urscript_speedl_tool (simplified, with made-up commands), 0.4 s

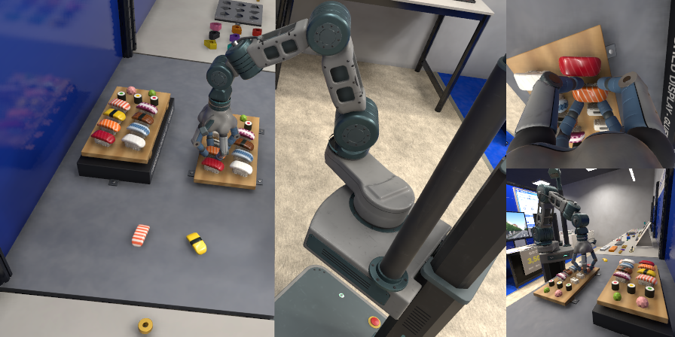R -11 799 948, -1 100 0, -43 0 90, 43, tips 0 -30 157, 29 0 157, 0 32 157, -32 0 157. Base. Camera 1660, 9 67 74, 99 -13 0

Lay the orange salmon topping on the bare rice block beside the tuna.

speedl(in_tool([0.000, 0.000, 0.000, 0.00, 0.00, 0.00]), a=5)
rq_move(165)
set_thumb([0.000, -0.038, 0.006])
set_index([0.047, -0.005, 0.011])
set_middle([0.005, 0.049, 0.012])
set_ring([-0.052, -0.005, 0.013])
set_base([0.000, 0.000, 0.000])
